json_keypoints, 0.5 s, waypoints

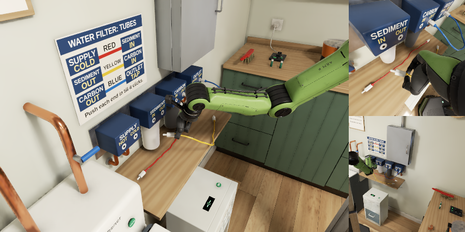R 555 -432 138, 37 14 -92, -40 -87 -29, 0, tips 17 36 106, 19 54 108, 7 45 63, -10 43 55. Base. Camera 773 204 701, -26 -78 -57, -95 32 -1
{"arm": {"points": [511.1, -448.5, 248.0, 559.3, -423.0, 140.6, 551.3, -440.4, 134.8], "thumb": [16.7, 35.6, 106.5], "index": [18.9, 54.1, 107.8], "middle": [6.7, 45.4, 62.7], "ring": [-10.1, 43.4, 55.1]}, "base": [0.0, 0.0, 0.000]}

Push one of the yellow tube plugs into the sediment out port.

{"arm": {"points": [490.7, -469.1, 272.1, 537.9, -458.1, 161.9, 524.6, -472.1, 156.6], "thumb": [18.7, 45.2, 101.7], "index": [20.2, 45.9, 102.7], "middle": [6.7, 44.6, 62.8], "ring": [-10.1, 43.0, 55.3]}, "base": [0.2, 0.0, 0.000]}
